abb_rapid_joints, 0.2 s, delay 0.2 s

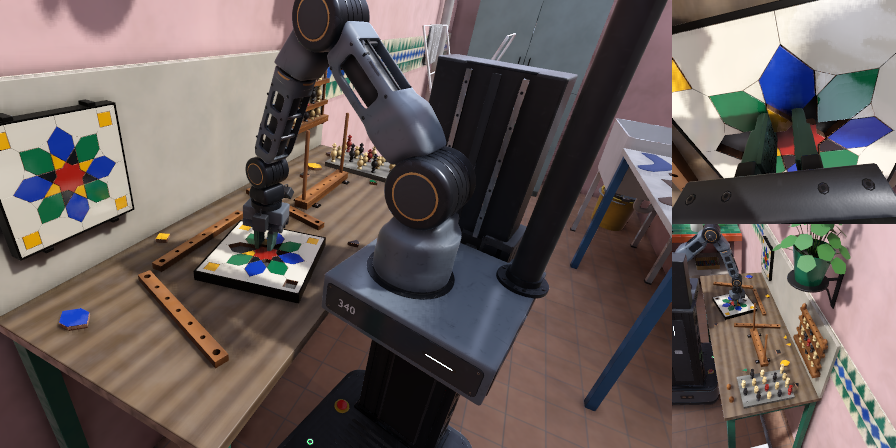R joints 90 40 121 0 18 65, 62 -372 37, 0 -1 -100, -43 90 -1, 19. Torso joints 552. Base. Camera 616 210 561, -71 -49 -50, -61 79 10
MoveAbsJ [89.6,40.0,121.5,-0.1,17.7,64.8], vmax, fine, tool0;
g_MoveTo 19.2;
Set_torso [552.3];
Set_base [0.0,0.0,0.0];

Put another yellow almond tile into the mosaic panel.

g_MoveTo 34.2;
